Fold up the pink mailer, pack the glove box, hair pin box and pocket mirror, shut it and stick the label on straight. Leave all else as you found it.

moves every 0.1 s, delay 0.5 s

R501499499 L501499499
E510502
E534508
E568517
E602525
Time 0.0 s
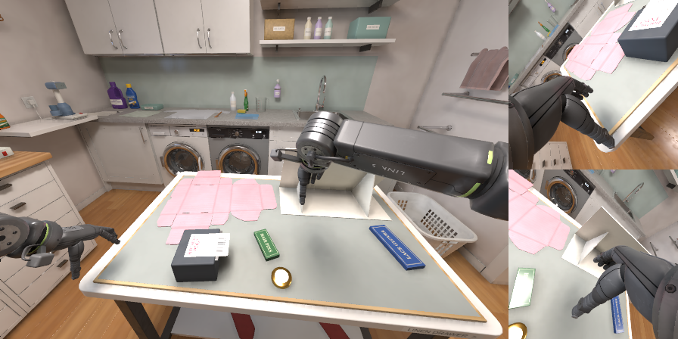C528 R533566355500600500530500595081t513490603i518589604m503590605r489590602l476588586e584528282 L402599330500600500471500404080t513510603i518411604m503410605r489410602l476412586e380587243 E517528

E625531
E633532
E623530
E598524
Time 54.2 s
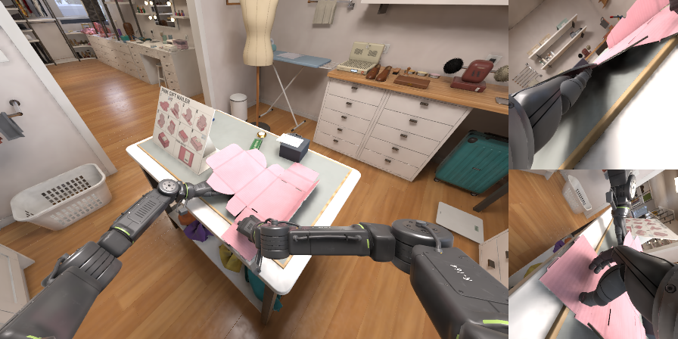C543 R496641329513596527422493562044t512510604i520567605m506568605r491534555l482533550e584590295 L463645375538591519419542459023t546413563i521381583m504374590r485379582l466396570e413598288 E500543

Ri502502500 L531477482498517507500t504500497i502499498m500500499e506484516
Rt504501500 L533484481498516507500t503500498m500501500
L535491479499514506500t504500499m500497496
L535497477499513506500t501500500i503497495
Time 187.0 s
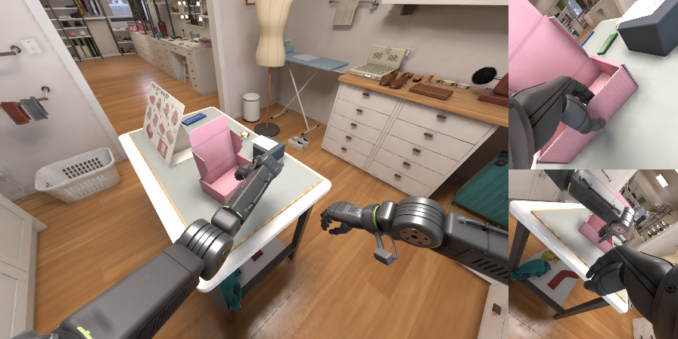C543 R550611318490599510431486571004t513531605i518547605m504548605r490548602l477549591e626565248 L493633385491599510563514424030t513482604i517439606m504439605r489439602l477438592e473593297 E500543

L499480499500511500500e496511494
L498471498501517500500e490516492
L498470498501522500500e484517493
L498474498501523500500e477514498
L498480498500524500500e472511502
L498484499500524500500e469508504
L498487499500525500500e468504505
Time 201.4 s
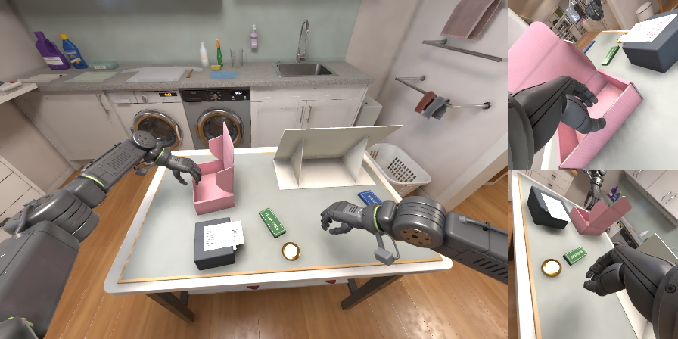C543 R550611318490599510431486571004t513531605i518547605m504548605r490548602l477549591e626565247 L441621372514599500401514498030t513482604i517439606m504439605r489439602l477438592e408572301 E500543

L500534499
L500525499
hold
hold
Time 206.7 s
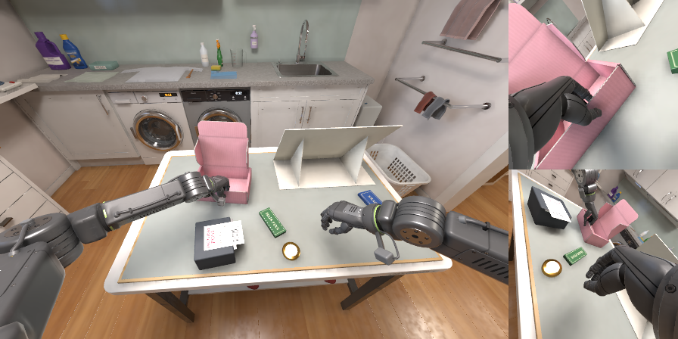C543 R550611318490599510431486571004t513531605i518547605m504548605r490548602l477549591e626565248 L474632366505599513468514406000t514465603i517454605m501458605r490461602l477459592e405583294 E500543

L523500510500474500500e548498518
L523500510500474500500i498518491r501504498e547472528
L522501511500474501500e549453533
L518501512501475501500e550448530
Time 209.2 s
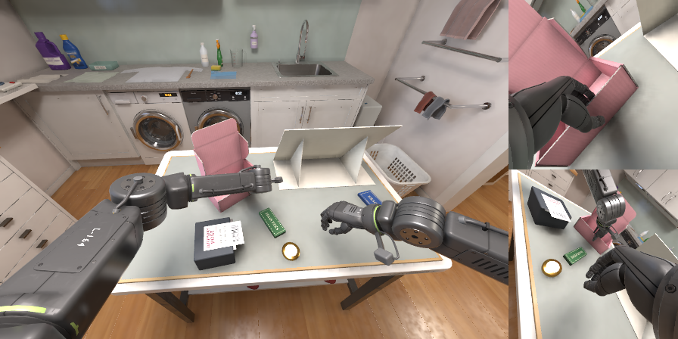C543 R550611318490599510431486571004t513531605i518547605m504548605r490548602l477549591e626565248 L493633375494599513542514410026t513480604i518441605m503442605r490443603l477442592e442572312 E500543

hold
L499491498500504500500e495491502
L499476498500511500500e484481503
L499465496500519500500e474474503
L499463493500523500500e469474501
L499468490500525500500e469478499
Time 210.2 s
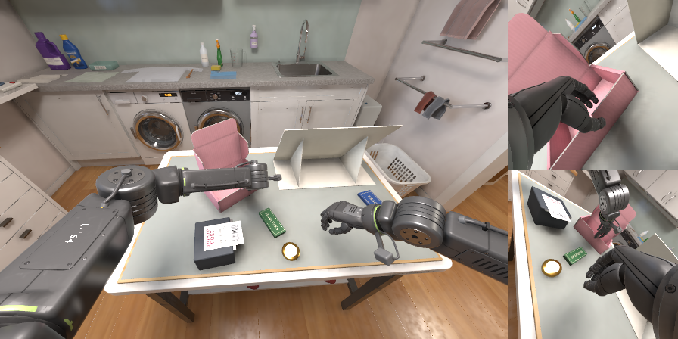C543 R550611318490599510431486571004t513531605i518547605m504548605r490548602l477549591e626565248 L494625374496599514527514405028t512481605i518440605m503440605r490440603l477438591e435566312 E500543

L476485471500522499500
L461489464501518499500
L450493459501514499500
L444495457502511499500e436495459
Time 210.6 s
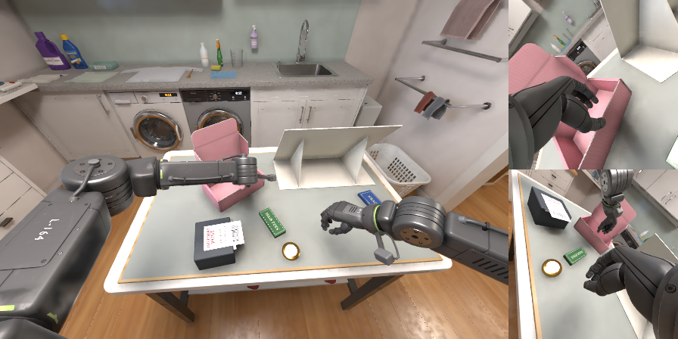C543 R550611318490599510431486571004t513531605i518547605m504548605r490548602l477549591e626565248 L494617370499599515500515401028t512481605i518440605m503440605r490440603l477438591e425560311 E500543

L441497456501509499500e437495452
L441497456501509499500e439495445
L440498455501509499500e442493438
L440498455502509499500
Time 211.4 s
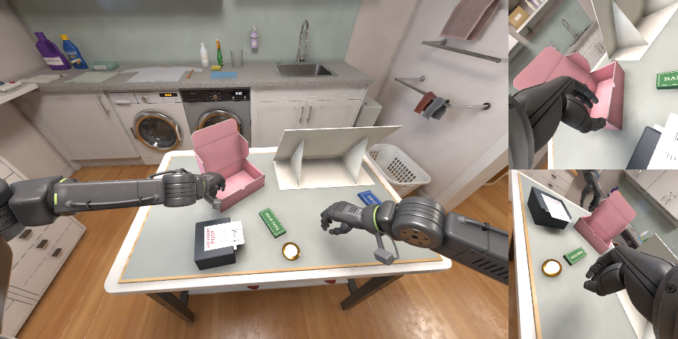C543 R550611318490599510431486571004t513531605i518547605m504548605r490548602l477549591e626565248 L466612347506598517469519407028t512481605i518440605m503440605r490440603l477438591e388556288 E500543

L441498456502509499500
L441498456502509499500
L441498455502509499500e501498411
L440497456502508499500
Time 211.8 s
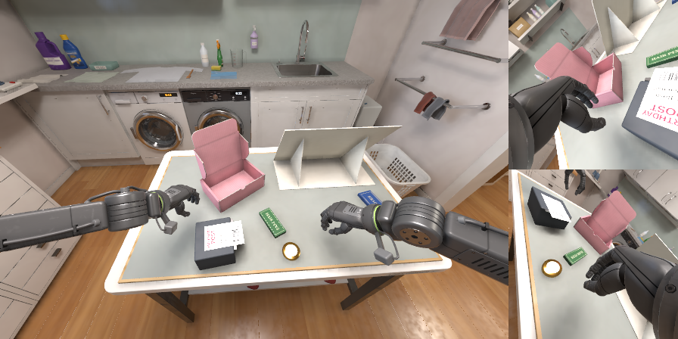C543 R550611318490599510431486571004t513531605i518547605m504548605r490548602l477549591e626565248 L448612334509598519460521411028t512481605i518440605m503440605r490440603l477438591e374554263 E500543

L439497457502508499500
L449496465502507499500
L467497477
hold
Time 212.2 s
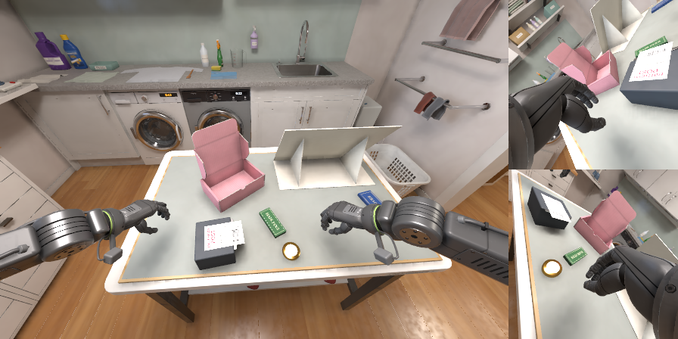C543 R550611318490599510431486571004t513531605i518547605m504548605r490548602l477549591e626565248 L429611320512597520451523416028t512481605i518440605m503440605r490440603l477438591e369554234 E500543

hold
L498500499500500500500
hold
hold
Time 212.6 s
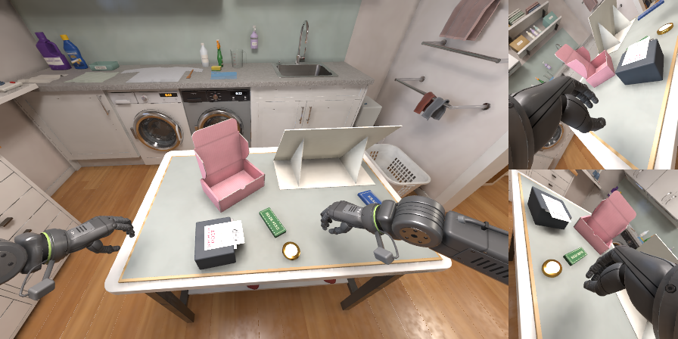C543 R550611319490599510431486571004t513531605i518547605m504548605r490548602l477549591e626566249 L413610309515597521445526421028t512481605i518440605m503440605r490440603l477438591e373552214 E500543

hold
B500500501
B502504511
B505511528
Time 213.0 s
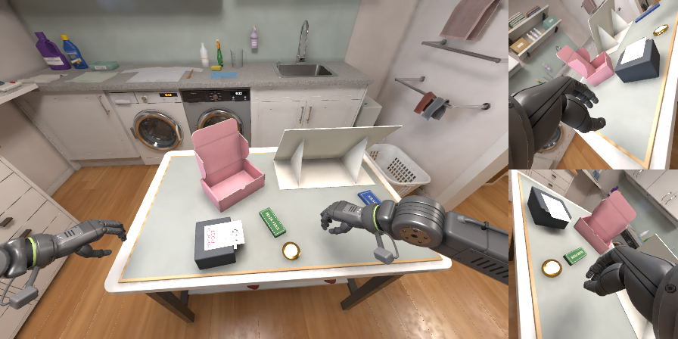C543 R550611319490599510431486571004t513531605i518547605m504548605r490548602l477549591e626566248 L412610308515597521444526421028t512481605i518440605m503440605r490440603l477438591e374552213 E500543

B508519545
B509523556
B509524558
B508521550
L502498497 B506514534
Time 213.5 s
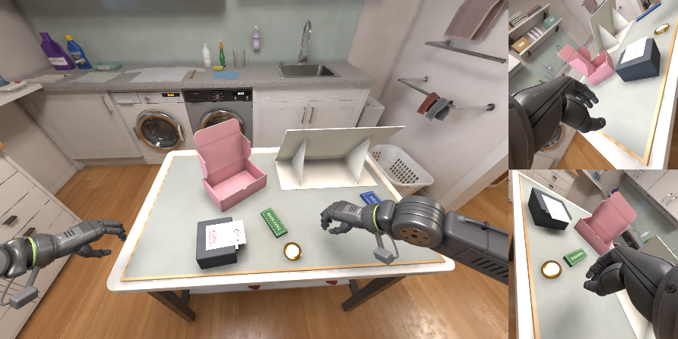C543 R550611319490599510431485570004t513531605i518547605m504548605r490548602l477549591e625566249 L411610308514597521444526421028t512481605i518440605m503440605r490440603l477438591e372552213 E500543

B503506515
hold
hold
hold
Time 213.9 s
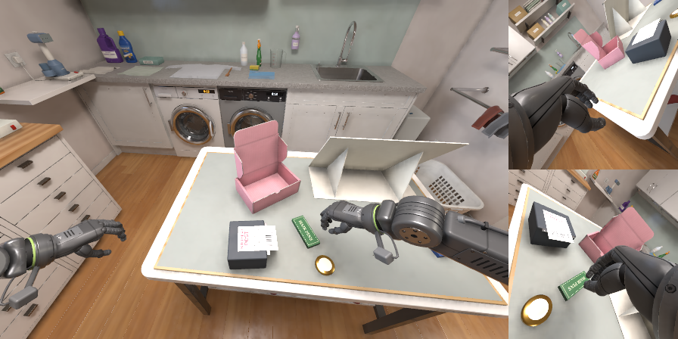C543 R551611318490599510431486571004t513531605i518547605m504548605r490548602l477549591e627565248 L412610308515597521444526421028t512481605i518440605m503440605r490440603l477438591e375552212 E500543

hold
hold
hold
hold
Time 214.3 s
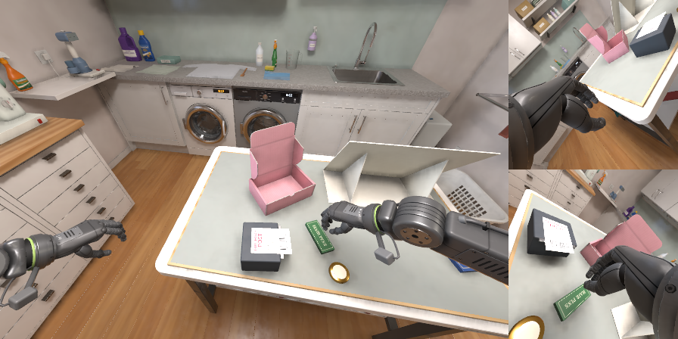C543 R550611318490599510431486571004t513531605i518547605m504548605r490548602l477549591e626565248 L412610308515597521444526421028t512481605i518440605m503440605r490440603l477438591e373552213 E500543

hold
E490500
E465499
E433499
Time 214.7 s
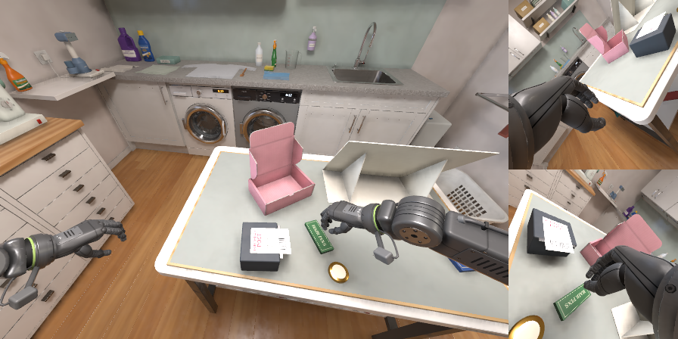C543 R550611319490599510431486571004t513531605i518547605m504548605r490548602l477549591e627566248 L412610308515597521444526421028t512481605i518440605m503440605r490440603l477438591e374552213 E500543

E409498
E403498
E421498
E451499
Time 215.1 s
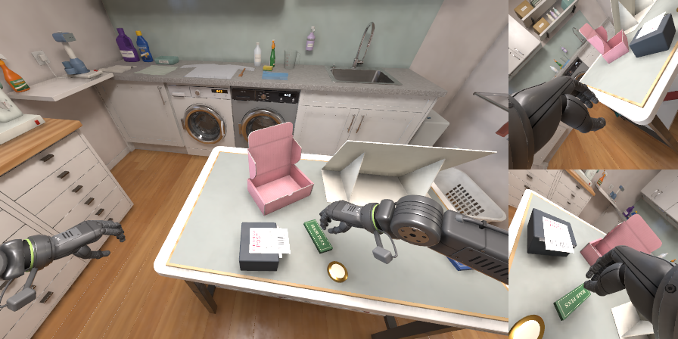C543 R547611320490599510428486568004t513531605i518547605m504548605r490548602l477549591e626566253 L409610304514597522447526419028t512481605i518440605m503440605r490440603l477438591e374552208 E498543

hold
hold
hold
hold
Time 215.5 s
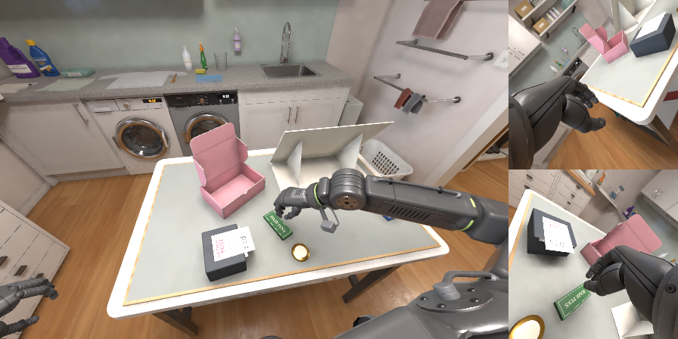C542 R512611332487599505408486537004t513531605i518547605m504548605r490548602l477549591e610566298 L389610267505597525480526405028t512481605i518440605m503440605r490440603l477438591e392552165 E477542

hold
hold
Ri500501501
Rt500493502i500510503m500504501r500498499
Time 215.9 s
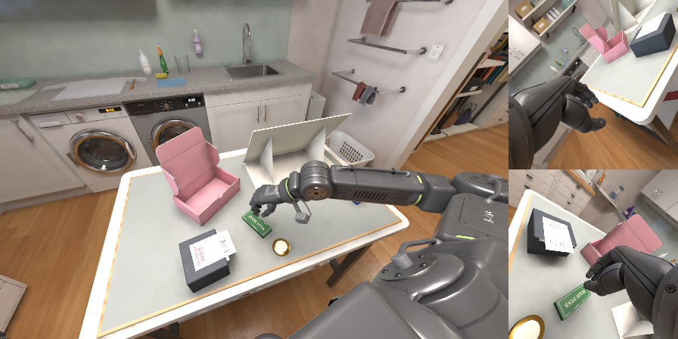C542 R504611333487599504406486530004t513531605i518548605m504548605r490548602l477549591e604566306 L387610258503597526488526404028t512481605i518440605m503440605r490440603l477438591e398552156 E472542

Rt499479503i501524503m500517503r501488489l503494497
Rt500466500i502534499m501527502r502482472l506484484
Rt500467497i502530497m502535499r502490463l506483470
Rt501478496i501518496m502526497r501498468l502492467
Rr500503483l500499478
hold
Ri500501500r500500497
R505500502500503500500i500497501l500500497
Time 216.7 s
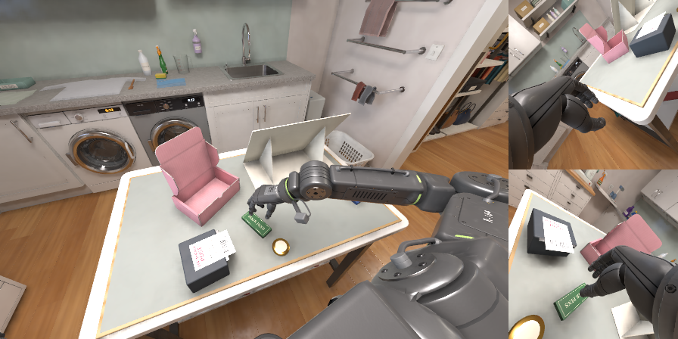C542 R504611333487599504406486530055t512506607i519577607m504569608r492532581l482537581e604566306 L387610258503597526488526404028t512481605i518440605m503440605r490440603l477438591e398552156 E472542

R517502508499510500500t500508502i500493502m500496500r500500498
R529505515499516500500t500501500i500498501m500499500r500501500
R536506518498521500500t500501500m500497500
R538507520498523500500r500500501
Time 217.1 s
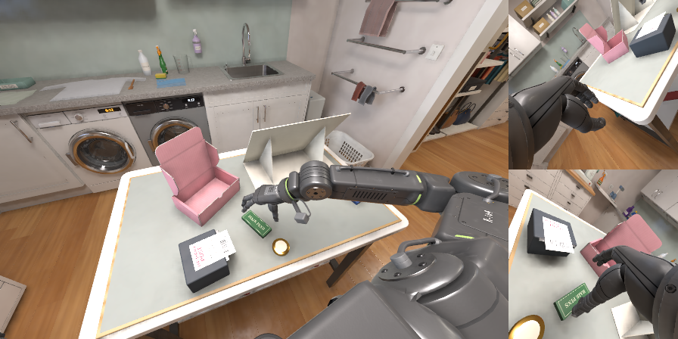C542 R504611333487599504406486530081t513490603i520589604m506590605r492534557l482532553e604566306 L387610258503597526488526404028t512481605i518440605m503440605r490440603l477438591e398552156 E472542

R538506520498524500500
R537506520499524500500
R536506519499525499500
R535506518499525499500
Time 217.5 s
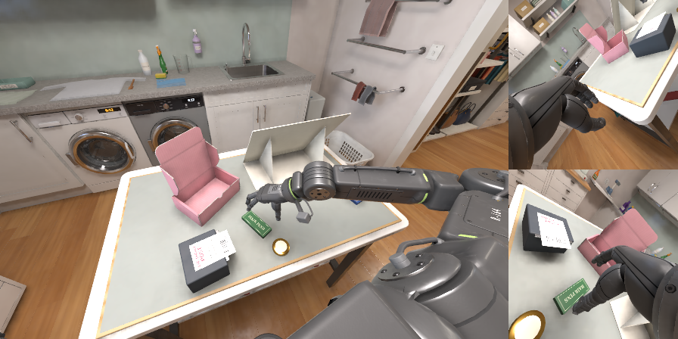C542 R509612336487599505409486540080t513493604i520585606m506588605r492534555l482532550e608557304 L387610258503597526488526404028t512481605i518440605m503440605r490440603l477438591e398552156 E472542

R534506518498525500500
R534505518498524500500
R533505518498525500500
R532505517499524499500
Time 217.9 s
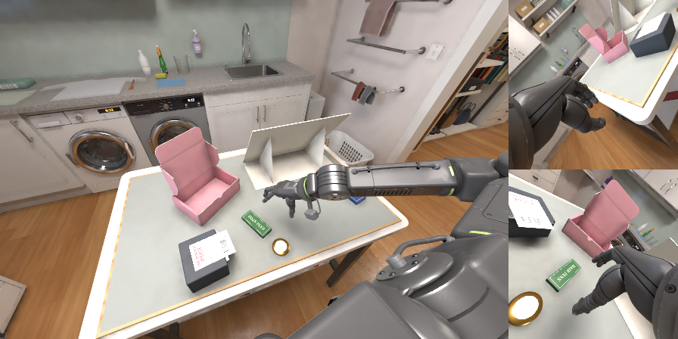C542 R521614342488599506423487562081t513492604i520586605m506586605r492534556l482532550e609545300 L387610258503597526488526404028t512481605i518440605m503440605r490440603l477438591e398552156 E472542

R532505517499525499500
R531505517499524499500
R531505516498525500500
R530505516498524500500
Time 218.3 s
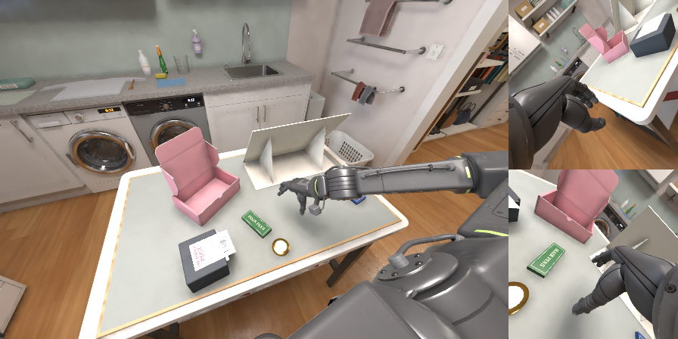C542 R532616348490599506442489581081t513492604i520586605m506586605r492534556l482532550e610540298 L387610258503597526488526404028t512481605i518440605m503440605r490440603l477438591e398552156 E472542

R531506516498525499500
R531505516498524499500
R531505517499524499500
R530505517499524499500
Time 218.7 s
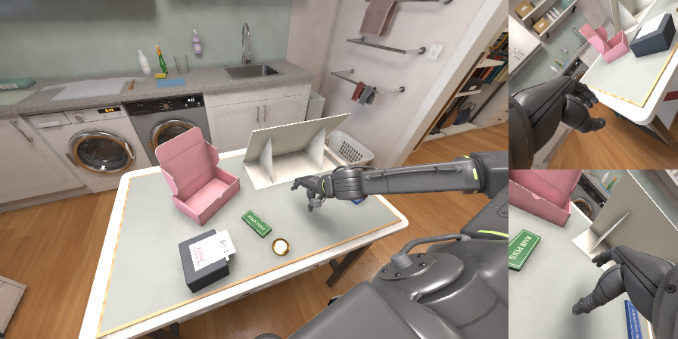C542 R542618354493599507466491594081t513492604i520586605m506586605r492534556l482532550e611539296 L387610258503597526488526404028t512481605i518440605m503440605r490440603l477438591e398552156 E472542

R530506517499525499500
R531506516498525499500
R531505516498525499500
R532505517498524500500
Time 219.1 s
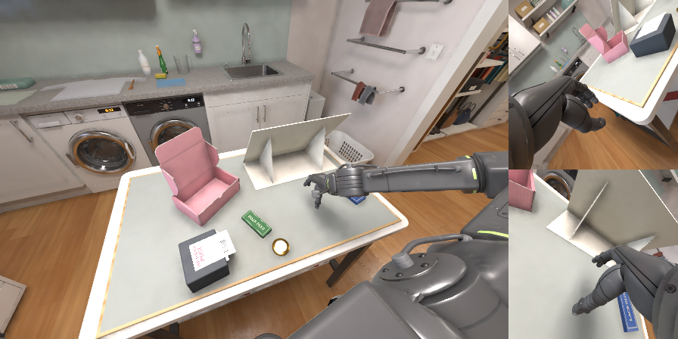C542 R552620359494600506493494600081t513492604i520586605m506586605r492534556l482532550e611540296 L387610258503597526488526404028t512481605i518440605m503440605r490440603l477438591e398552156 E472542

R532505517498524500500
R533505518499524499500
R533506518499524499500
R534506518499525499500
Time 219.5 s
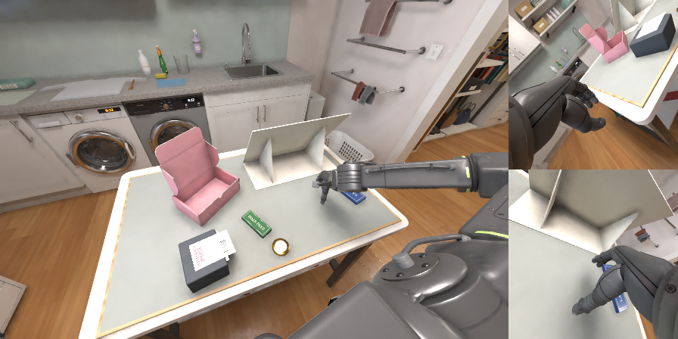C542 R562622364497600505520495598081t513492604i520586605m506586605r492534556l482532550e611543297 L387610258503597526488526404028t512481605i518440605m503440605r490440603l477438591e398552156 E472542

R534506519498525499500
R536506519498525499500
R537506520498524499500
R538507520499524499500
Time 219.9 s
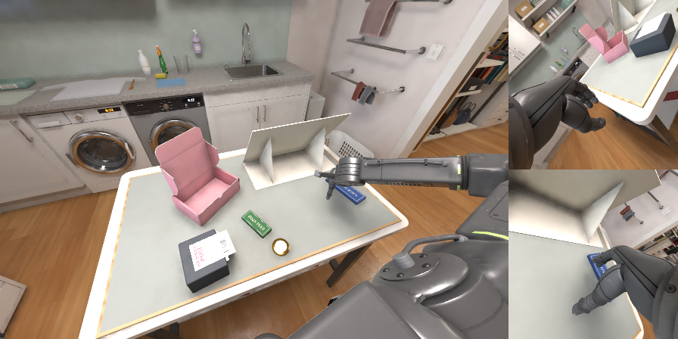C542 R572624370498600504545498589081t513492604i520586605m506586605r492534556l482532550e610546299 L387610258503597526488526404028t512481605i518440605m503440605r490440603l477438591e398552156 E472542

R539506522499524499500
R535506519499521499500
R524504513499514500500
hold
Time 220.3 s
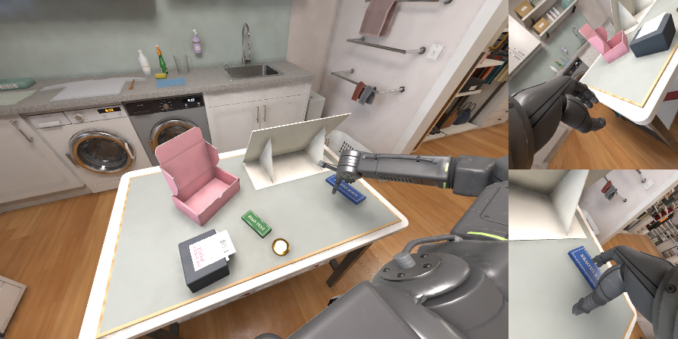C542 R583626376499600502567499574081t513492604i520586605m506586605r492534556l482532550e609552302 L387610258503597526488526404028t512481605i518440605m503440605r490440603l477438591e398552156 E472542

hold
R502499499501501499500
hold
R500499499
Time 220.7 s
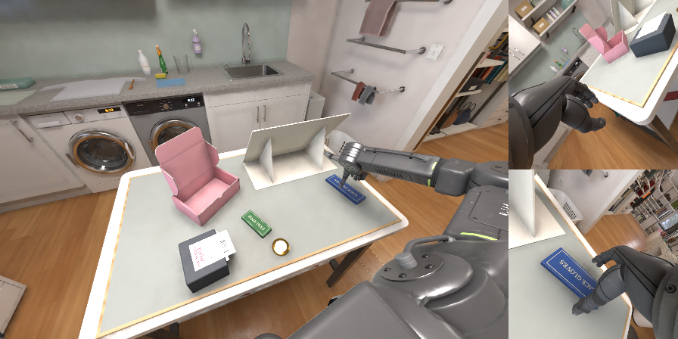C542 R595628383499600500584500555081t513492604i520586605m506586605r492534556l482532550e606559305 L387610258503597526488526404028t512481605i518440605m503440605r490440603l477438591e398552156 E472542

hold
R500500500
R499508502
R498519504500499500500
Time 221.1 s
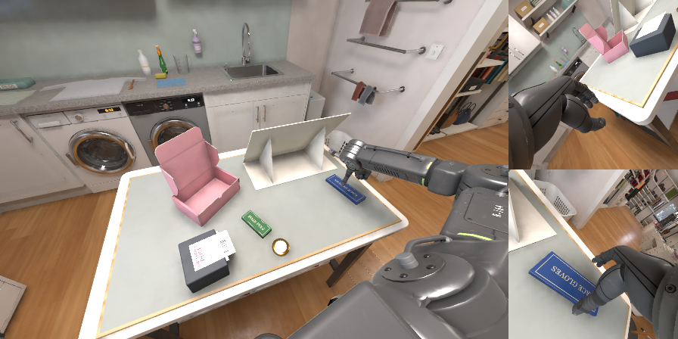C542 R597629384500600500586500551081t513492604i520586605m506586605r492534556l482532550e606560305 L387610258503597526488526404028t512481605i518440605m503440605r490440603l477438591e398552156 E472542

R498529505
R499533504
R499530502
R499523500
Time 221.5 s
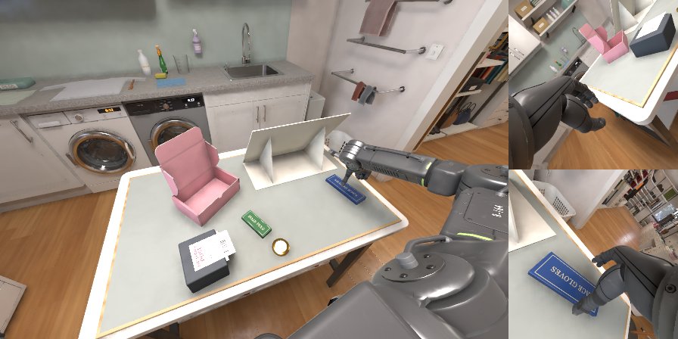C542 R597629384500600500586500551081t513492604i520586605m506586605r492534556l482532550e606560305 L387610258503597526488526404028t512481605i518440605m503440605r490440603l477438591e398552156 E472542

R500514499
R500506499
hold
hold
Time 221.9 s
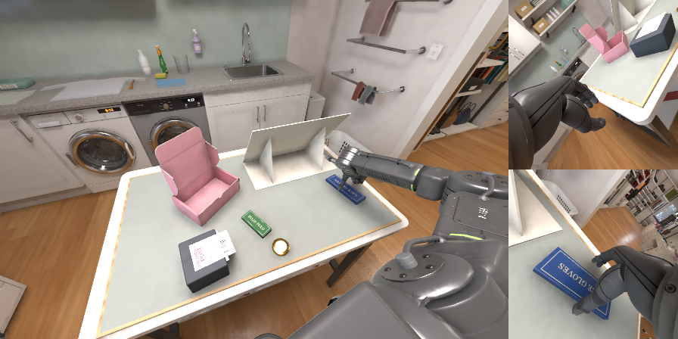C542 R597639385500600500585500552081t513492604i520586605m506586605r492534556l482532550e603567307 L387610258503597526488526404028t512481605i518440605m503440605r490440603l477438591e398552156 E472542

hold
hold
hold
R500499500
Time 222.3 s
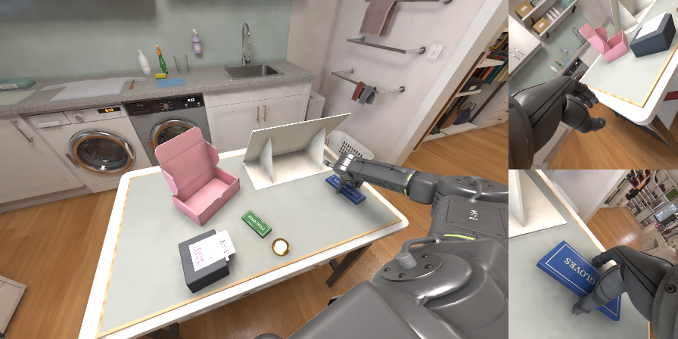C542 R597642385500600500585500552081t513492604i520586605m506586605r492534556l482532550e602569308 L387610258503597526488526404028t512481605i518440605m503440605r490440603l477438591e398552156 E472542

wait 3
R500499499t500503501m500498500
Rt500510501i500494500m500493500
Rt499514500i500489500m500488500
Ri500490500m500488500
Rt500509500i500490500m500488500
Rt500506500i500489500m500495500
Rt500509500i500499500m500498500r500500499
Rt501519498i500498500m499496499r500500497l500500498
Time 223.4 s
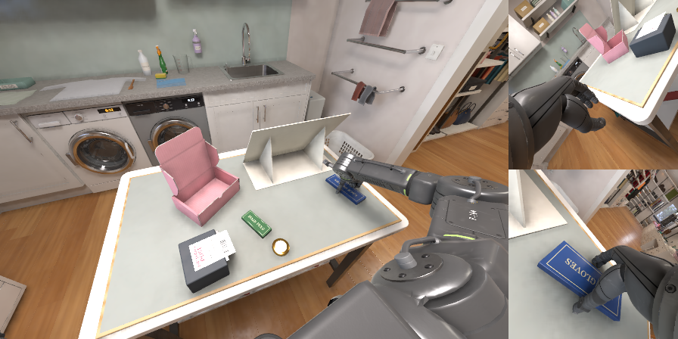C542 R596642386500600500585500552070t513499605i520582606m506581605r492534556l482532550e602569308 L387610258503597526488526404028t512481605i518440605m503440605r490440603l477438591e398552156 E472542

Rt502526496i499494500m499492498l501500498
Rt501523497i499491500m500489498r500500497l501500498
Ri499488500m500487498l501500498
Rr500500498
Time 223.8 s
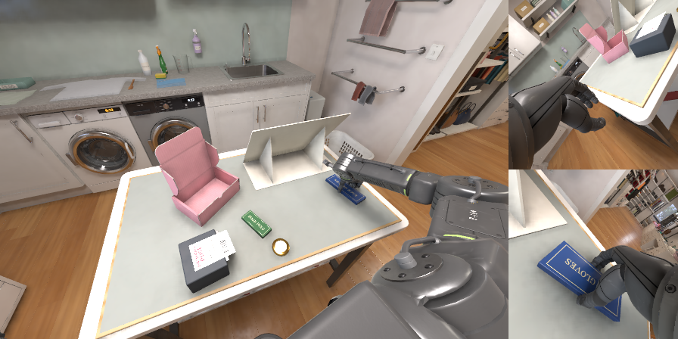C542 R596642386500600500585500552054t513505605i520572606m506572606r492534556l482532550e602569308 L387610258503597526488526404028t512481605i518440605m503440605r490440603l477438591e398552156 E472542

Rr500500498l500500498
hold
Ri499490499r500500498l500500498
R500491499
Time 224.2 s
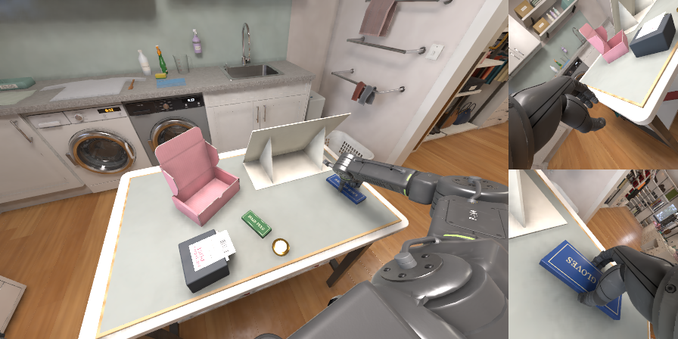C542 R596642386500600500585500552052t513509604i520574606m505574605r492534552l483532548e602569308 L387610258503597526488526404028t512481605i518440605m503440605r490440603l477438591e398552156 E472542

R500471499r500500498l500501498
R496451498500498500500
R487440496500494500500
R474445492500489500500i500490500r499501499l500501499
R460460489500483500500
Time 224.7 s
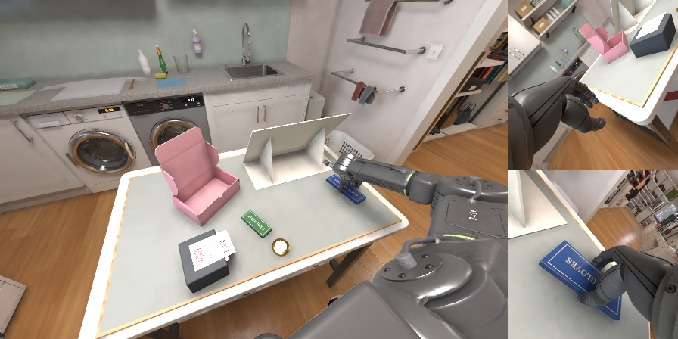C542 R596642386500600500585500552052t513509605i519573605m505573605r492534550l483533545e602569308 L387610258503597526488526404028t512481605i518440605m503440605r490440603l477438591e398552156 E472542

R450476487500479500500
R445488487499476500500
R444494486499475501500r500501499l500501500
R445497486499475501500
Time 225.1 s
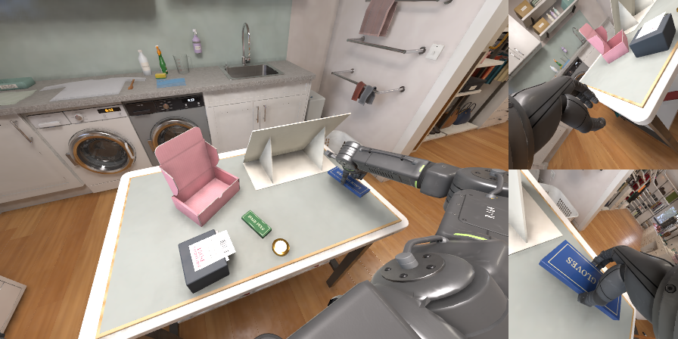C542 R593626385500600500583500556052t513509605i520573605m505573605r492534548l482534543e605560306 L387610258503597526488526404028t512481605i518440605m503440605r490440603l477438591e398552156 E472542

R446497486500475501500
R447497487500475501500
R447497487500475501500
R448498487500475500500
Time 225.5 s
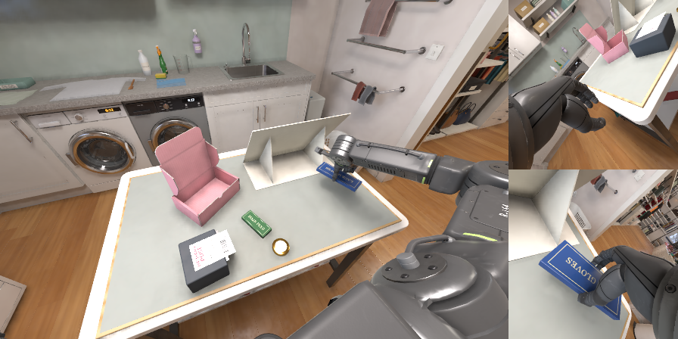C542 R577620381501600500567499574052t513509605i520573605m505573605r491535547l482535543e606558305 L387610258503597526488526404028t512481605i518440605m503440605r490440603l477438591e398552156 E472542

R449498487500475500500
R450498488500475500500
R451497488500475501500e490512509
R451497488500475501500e489512510
